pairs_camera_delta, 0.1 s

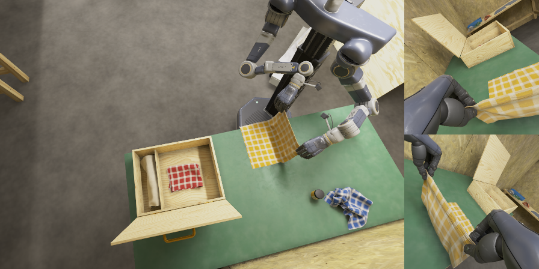R 440 -133 1198, -8 59 80, -66 58 -49, 0, tips 14 38 125, 17 50 125, 3 48 126, -13 47 122, -27 48 110. L 494 80 1112, -25 38 89, 86 -33 39, 0, tips 12 -43 124, 18 -52 126, 3 -49 125, -13 -47 122, -27 -49 109. Base. Camera 2060, 0 -39 -92

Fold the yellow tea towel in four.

R: position x=-3 y=+1 z=+1 rotation rx=+0.0 ry=+0.2 rz=-0.1 thumb thumb_x=+4 thumb_y=+24 thumb_z=-10 index index_x=+2 index_y=-14 index_z=-6 middle middle_x=+1 middle_y=-7 middle_z=-4 | L: position x=-3 y=+1 z=+0 rotation rx=+0.0 ry=+0.2 rz=-0.1 thumb thumb_x=+6 thumb_y=-20 thumb_z=-9 index index_x=+2 index_y=+15 index_z=-6 middle middle_x=+1 middle_y=+6 middle_z=-3 little little_x=+0 little_y=-1 little_z=+0
